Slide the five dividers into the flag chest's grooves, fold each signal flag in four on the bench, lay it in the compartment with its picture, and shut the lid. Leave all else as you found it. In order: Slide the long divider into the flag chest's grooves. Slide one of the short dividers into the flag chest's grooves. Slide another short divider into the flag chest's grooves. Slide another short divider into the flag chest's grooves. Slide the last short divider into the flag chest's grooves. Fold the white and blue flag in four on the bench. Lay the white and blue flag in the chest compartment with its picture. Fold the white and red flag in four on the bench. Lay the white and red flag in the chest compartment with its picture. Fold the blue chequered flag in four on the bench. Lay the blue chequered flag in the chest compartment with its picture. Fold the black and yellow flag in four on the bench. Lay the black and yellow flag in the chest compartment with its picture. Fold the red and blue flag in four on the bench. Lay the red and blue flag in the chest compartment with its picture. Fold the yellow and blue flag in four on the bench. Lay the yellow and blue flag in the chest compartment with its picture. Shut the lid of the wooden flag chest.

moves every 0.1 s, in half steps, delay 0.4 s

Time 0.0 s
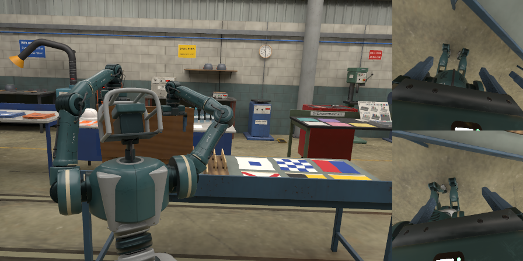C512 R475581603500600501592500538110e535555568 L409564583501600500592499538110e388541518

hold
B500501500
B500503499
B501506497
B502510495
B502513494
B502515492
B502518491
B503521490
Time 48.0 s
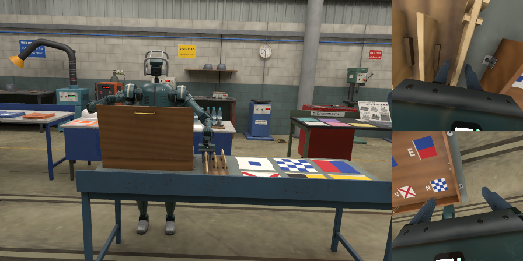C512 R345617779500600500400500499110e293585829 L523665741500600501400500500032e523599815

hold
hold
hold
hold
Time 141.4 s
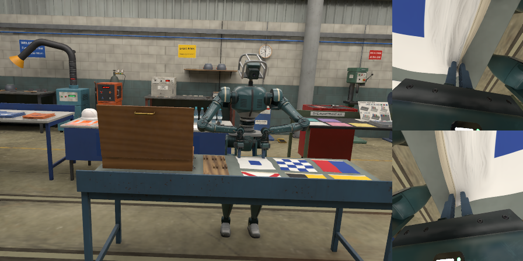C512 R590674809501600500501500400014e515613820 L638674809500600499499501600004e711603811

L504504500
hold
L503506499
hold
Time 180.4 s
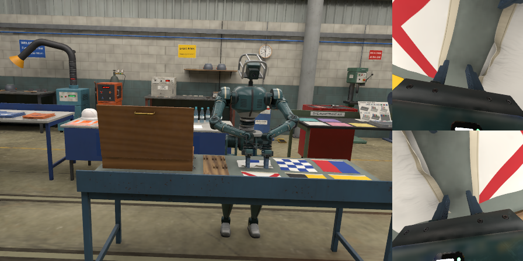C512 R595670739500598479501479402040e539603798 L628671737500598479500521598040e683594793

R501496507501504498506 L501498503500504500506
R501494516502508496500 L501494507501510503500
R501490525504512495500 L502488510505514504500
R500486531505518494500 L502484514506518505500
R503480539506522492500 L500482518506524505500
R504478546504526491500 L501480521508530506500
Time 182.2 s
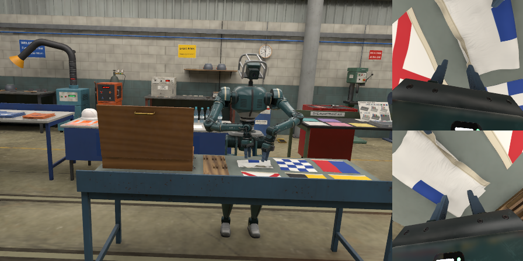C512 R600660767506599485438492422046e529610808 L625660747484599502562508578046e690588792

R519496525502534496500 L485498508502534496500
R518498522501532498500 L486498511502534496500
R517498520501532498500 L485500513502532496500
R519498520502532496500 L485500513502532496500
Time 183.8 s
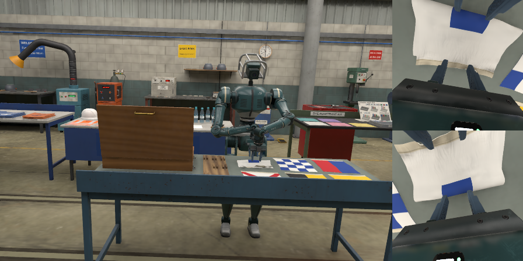C512 R613663782500599486400500498046e545624818 L614664757500599514600500503046e673589790

hold
R499508497 L500508500e499496497
R499518493e497498496 L501516498
R501528489e499498497 L500526496
R502534487e502500501 L500532496
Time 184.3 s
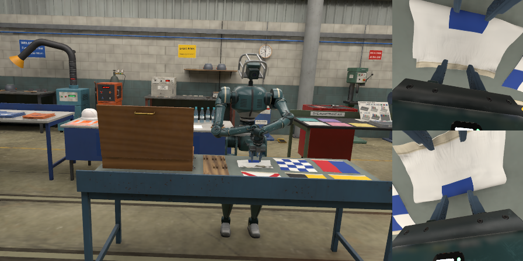C512 R613664783500599486400500499046e545624819 L614665757500599514600500500046e673589790

R500532491 L500530496
R499522493 L499520497
L500510500499498502500
R501504498
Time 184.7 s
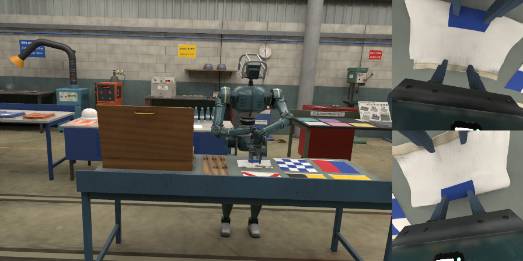C512 R614668781500599486400500499046e545624818 L614669756500599514600500500046e672590790

L500500500500500500500
R500500500
hold
hold
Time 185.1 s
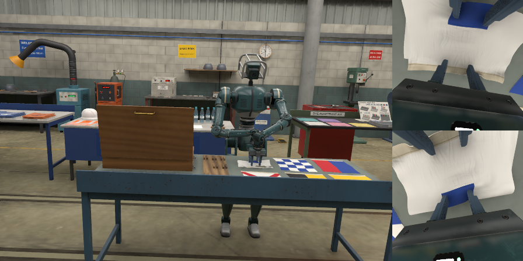C512 R613672779500599486400500499046e545624819 L614673756499599514600500501046e670592791

R500502500 L500504500
R500506500 L500506500
R500508500 L500508500
R501508498 L502508501
R501506498 L501508503
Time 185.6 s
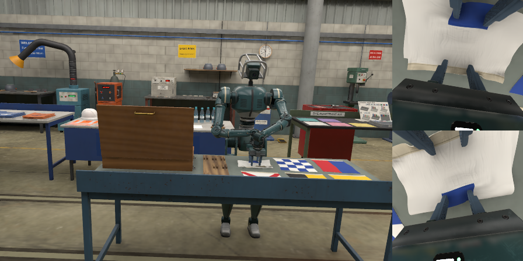C512 R613672779500599486400500499046e545624819 L613673756500599514600500501046e670592791

R500508500 L502508501
L500510500
R500506500
hold
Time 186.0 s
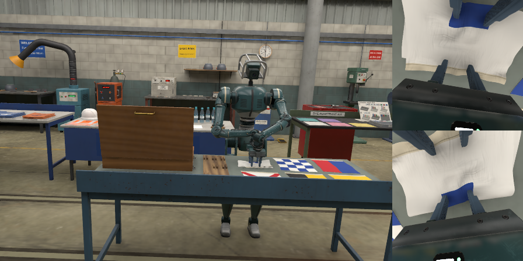C512 R613673779500599486400500499046e546625819 L613674756500599514600500501046e669593791

hold
hold
R501508498500500500490 L501508503500500500490
R500508500500500500490 L501508503500500500490
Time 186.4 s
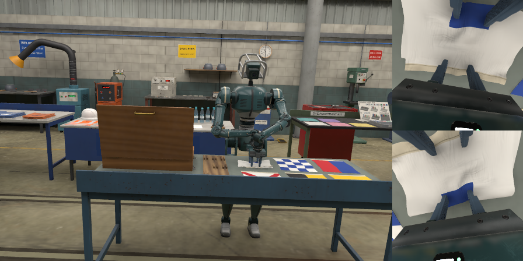C512 R613673779500599486400500499046e546624819 L613674756500599514600500501046e669593791

R498506499 L502506501502500501490
R497506501502502501497 L502508501502500501496
R498508499
R500508500
hold
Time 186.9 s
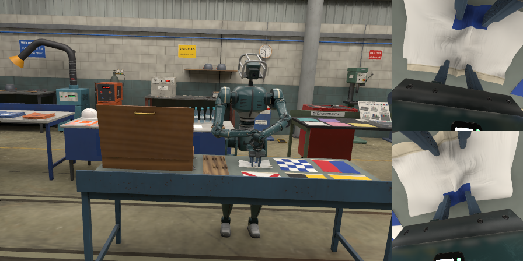C512 R614673779500599486400500499036e546625819 L613674756500599513600500501036e669593791

hold
R500508500500500500490 L500506500500500500490
L500508500500500500490
R497506501500500500497 L502508501502500501497
R497508501
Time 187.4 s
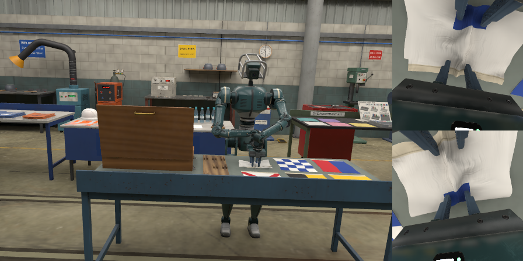C512 R614673779500599486400500500034e546624819 L614674756500599513600500501034e669593791

L502508501500500500497
hold
hold
hold
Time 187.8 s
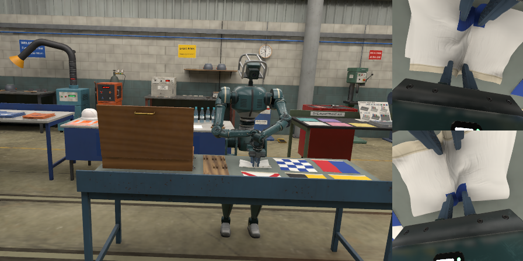C512 R614673779500599486400500500022e546625819 L614674756500599514600500501022e669593791

R497508501502500501490 L500506500502500501490
R497506501502500501490 L500506500502500501490
R498506499502500501492 L499508502502500501494
R498508499500500500494 L499506502500500500495
R498506499500500500494
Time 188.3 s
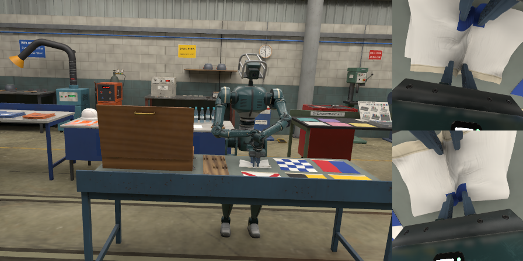C512 R614673779500599486400500500022e546625819 L614674756500599513600500501020e669593791

L500506500
hold
hold
R497508501 L500508500
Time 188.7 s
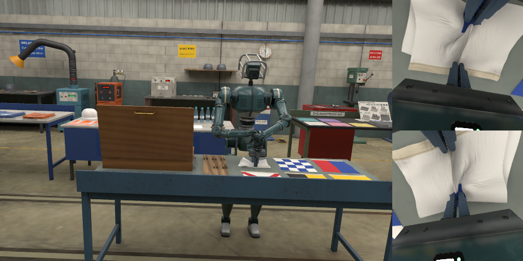C512 R614673779500599486400500499005e546625819 L614674756499599513600500501003e669593791

hold
L502506501
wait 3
R497506501 L500508500
hold
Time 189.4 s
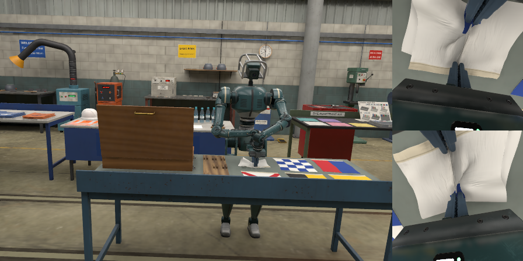C512 R614673779501599486400500499003e546625819 L614674756499599513600500501003e669593791

R497508501
L500506500
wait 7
L500508500
hold
L502506501
hold
hold
hold
hold
L500508500
hold
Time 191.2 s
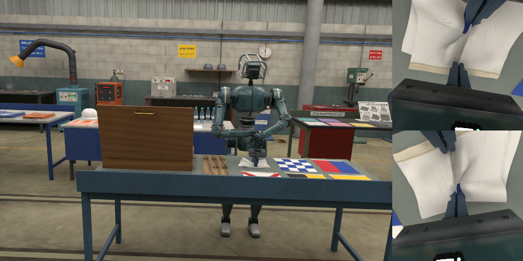C512 R614673779501599486400501499003e546625819 L613674756499599513600500501003e670593791

hold
L500506500
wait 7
L500508500
hold
L502506501
hold
hold
hold
hold
hold
hold
R499500502 L500500500
R499490502 L500490500
R500478500 L500476500
R500468500 L500466500503500499500
R500464500 L500464500503502499500
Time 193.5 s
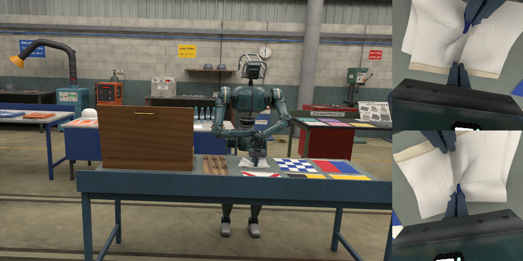C512 R614673779501599486400501499003e546625819 L614674756499599513600500501003e670593791

R500464500 L501464498
R500464500 L501464498
R498464499 L501464498500498500500
R498466499501496503500 L501464498500496500500
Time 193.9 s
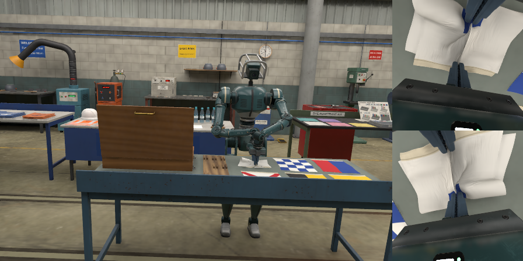C512 R613668779500599486400500500003e546624818 L614669756500599514600500501003e671590790

R498466499501494503500 L503464499501494498500
R496464498500492500500 L504464497501492498500
R495464497500490500500 L504464497500490500500
R495466496500488500500 L504464497500488500500
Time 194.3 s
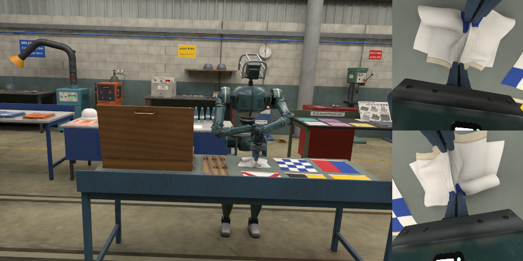C512 R613661779500599486400500500003e546623817 L614662756500599514600500501003e673588789

R495464496500488500500e486476473 L505464498500488500500
R495464497500488500500e481466466 L505464498500488500500e514478494
R495466496500490500500e481464466 L505466498500490500500
R497474496502492501500e486472473 L504472497500492500500
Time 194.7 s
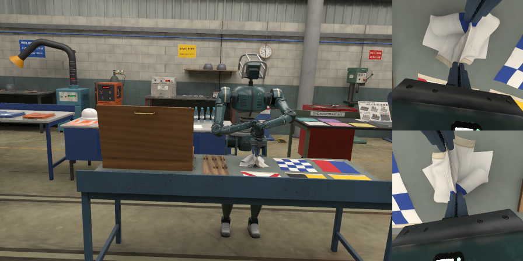C512 R613653779500599486400499494003e546621814 L614654755500599514600500506003e676584788

R496480498502494501500e490480480 L503480499502494501500
R498490499500496500500e494490490
L500496500500498500500
L500500500
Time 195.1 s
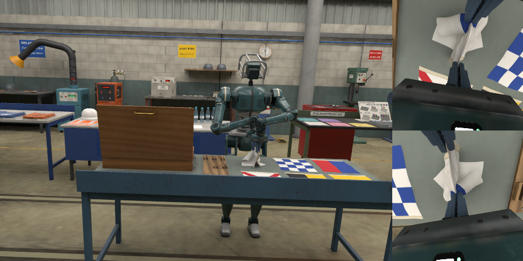C512 R612645778502599486401500485003e543615807 L615646755498599514599500515003e679580787

hold
hold
hold
hold
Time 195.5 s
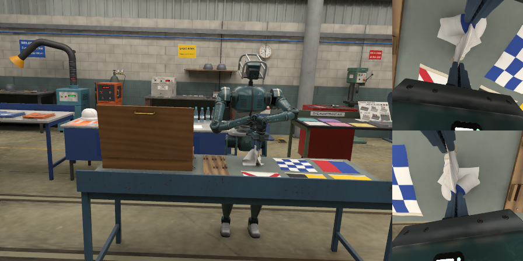C512 R611643778502599487402500482003e542612805 L616643755498599514598500518003e680579787

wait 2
R501506503500502500500 L499506502500502500500
R500510504500504500500e495494497 L498512504500504500500
R501518507500504500500e491492496 L497518505500506500500
R503522508500506500500e494496499 L496522507500506500500
R505524509501508498500e497504505 L498524508500506500500
R503524508501508498500 L498524508500506500500
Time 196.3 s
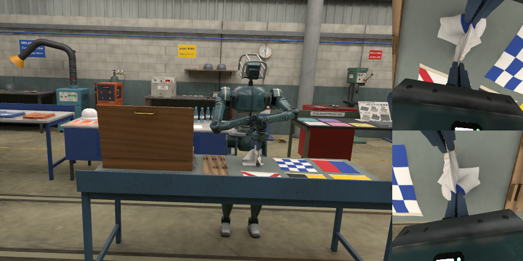C512 R612643778502599487402500482003e542612805 L616644755498599514598500518003e680579787

R503524508500508500500 L496524509500508500500
R503524508498506499500 L496524509498508499500
R503524508498506499500 L498526508498506499500
R502524510500506500500 L498524508500506500500
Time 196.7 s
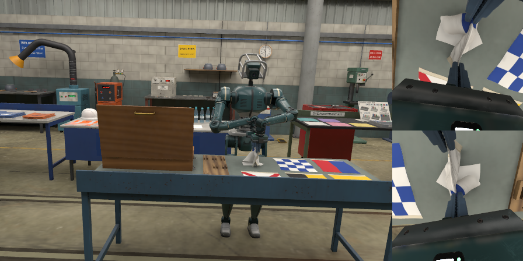C512 R612648780502599487401500487003e540611805 L615648756498599514599500513003e679581787

R502524510500506500500 L496524507500506500500
R503524508500506500500 L496524507500506500500
R503524508500506500500 L498524508500506500500
R505524509500506500500 L498524508500506500500
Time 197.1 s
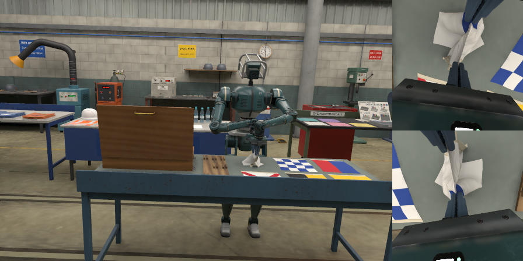C512 R613654782501599486400500493003e541615808 L615654758500599514600499508003e677585788

R504520506500506500500 L499520506500506500500
R502514505 L498514504
hold
R500502500 L499502502
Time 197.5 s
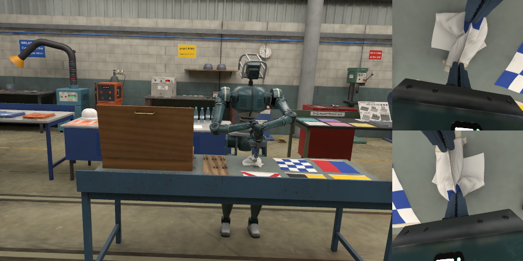C512 R613658783501599486400500497003e541616810 L614659760500599514600499503003e677587789

hold
hold
hold
R500500500500500500538
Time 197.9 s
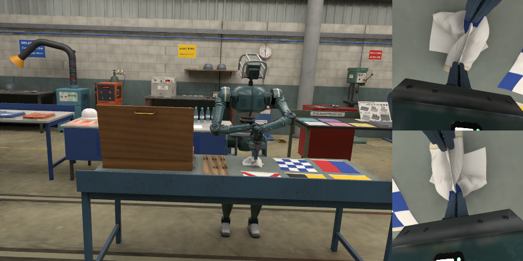C512 R613661785500599486400500499003e541618811 L614662761501599514600499501003e676588790

hold
hold
hold
hold
hold
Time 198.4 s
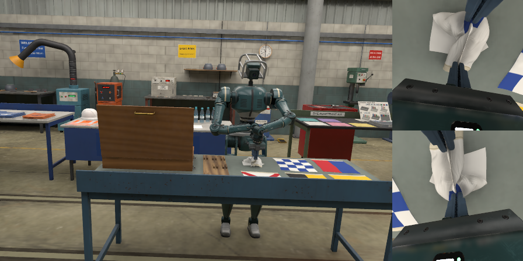C512 R613662784500599486400500499004e541618811 L614662761500599514600499501003e676588790

hold
hold
hold
hold
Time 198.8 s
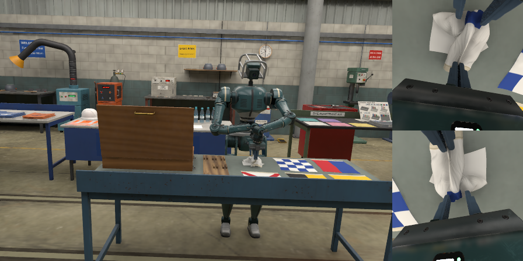C512 R613662784500599486400500499041e541618811 L614662761500599514600499501003e676588790

R499488502
R496476503
R496464505
R492458507
R479454506500496500500
R468454502500490500500e465472481
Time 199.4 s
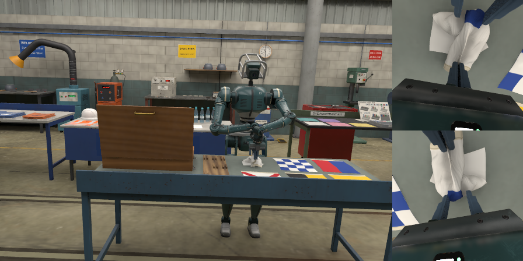C512 R613660785501599486400500499041e541618811 L614662761501599514600499501003e676588790

R464466500502480501500e455458474
R464478500501472503500e454464484
R459482498500468500500e450472498
R454484498500468500500e446474505
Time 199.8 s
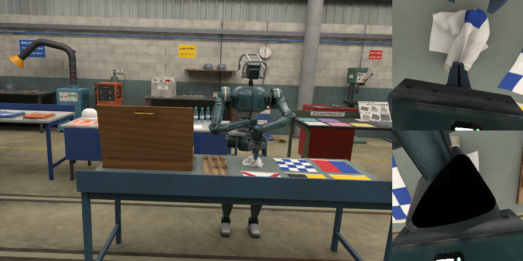C512 R610650786501599486400501497041e539616810 L614662761500599514600499501003e676588790

R451484496500468500500
R448482497500468500500
R448482497500468500500
R448484497502468501500
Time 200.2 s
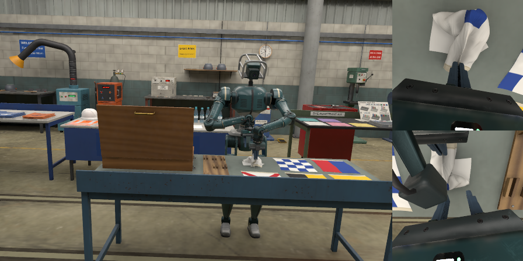C512 R600645785504599486404500474041e526607806 L614662761500599514600499501003e676588790

R451484496502468501500
R451482496500468500500
R453484495500468500500
R456486494500468500500
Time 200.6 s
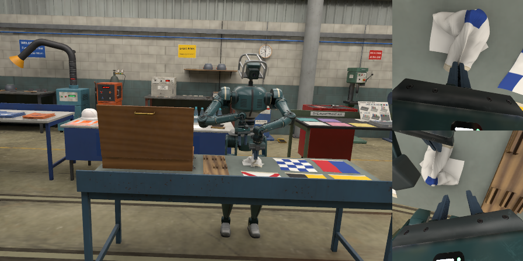C512 R589641784507599488413500451041e514600810 L614662761500599514600499501003e676588790

R461488490500468500500
R465490485502468501500
R468494480501468503500
R470496474501468503500
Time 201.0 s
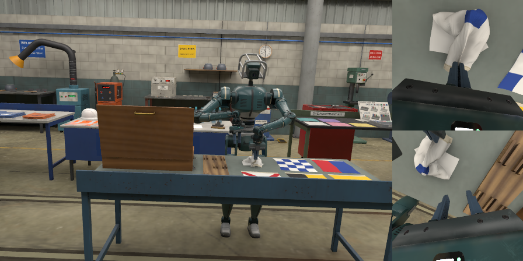C512 R579637783510599490428500431041e504594814 L614662761500599514600499501003e676588790

R472496471503466504500
R477498469503468504500
R482500469501468503500
R484500468501468503500
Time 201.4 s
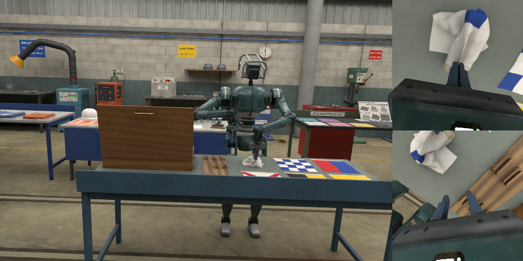C512 R572636779510599493446499416041e499589816 L614662761500599514600499501003e676588790

R487500472501472503500
R487500476501478503500
R491500482501484503500
R493500488502488501500
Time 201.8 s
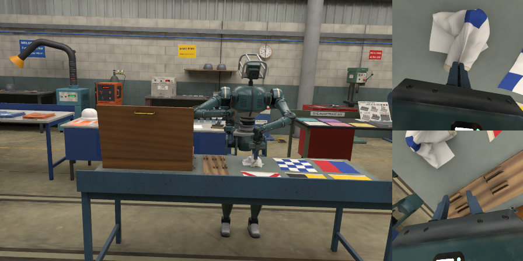C512 R568635773510599496466500406041e499587815 L614662761501599514600499501003e676588790

R496500494500492500500
R499500497
hold
hold
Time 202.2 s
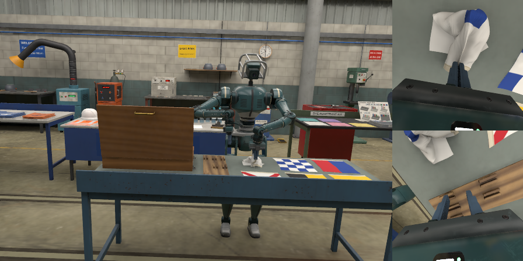C512 R566635768508600499481500402041e500586813 L614662761501599514600499501003e676588790

L501496503
L501490507499500502500
L500484509497500501500
L500480513496500500500
L500474518
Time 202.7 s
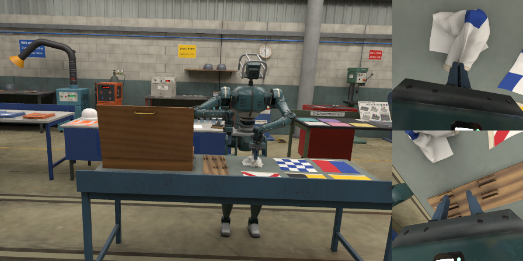C512 R565635767508600499483500401041e501586813 L614662761500599514600499501003e676588790

L501470521497500501500
L502470523496502500500
L502472528496502500500e520482496
L501478530496500500500
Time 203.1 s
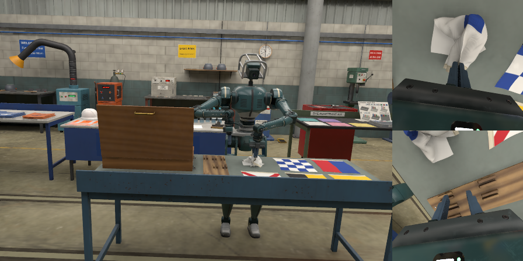C512 R565635767508600499483500401041e501586813 L614658764500599512600500501003e679587789

L500482531496498500500
L502488537497496501500
L501494538497494501500
L500500540498492499500
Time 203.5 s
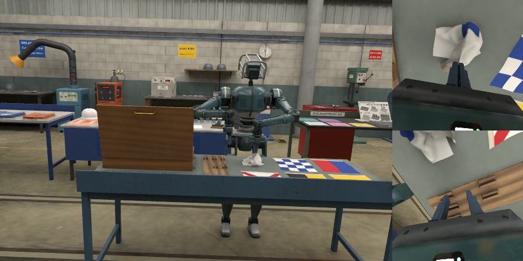C512 R565635767508600499483500401041e501586813 L614652769500600508600500500003e683584789

L501504538498492499500
L501506538498492499500
L501506538498494499500
L499506538497494501500
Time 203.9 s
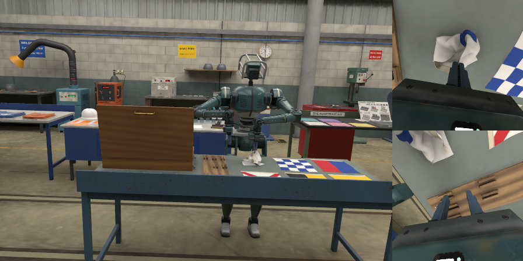C512 R565635767508600499483500401041e501586813 L614649778499600505600500505003e687584790

L499508538497492501500
L500510540498492499500
L501510538498494499500
L501510538497494501500
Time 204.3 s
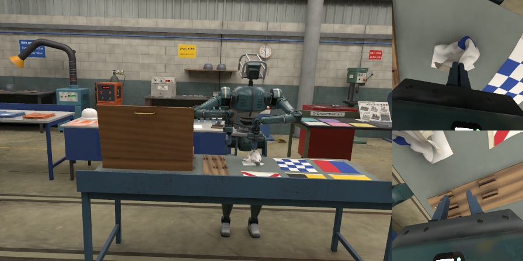C512 R565635767508600499483500401041e501586813 L614650785500600504600500509003e688585790

L501514538497492501500
L500516536498492499500
L499518535
L499520535500496500500
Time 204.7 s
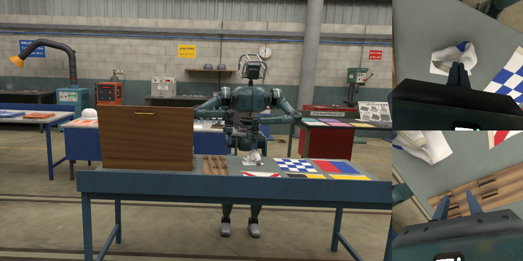C512 R565635767508600499483500401041e501586813 L614653795499600501599501515003e688588792

L501522534500494500500
L502524532
L501524530500496500500
L500526531500494500500
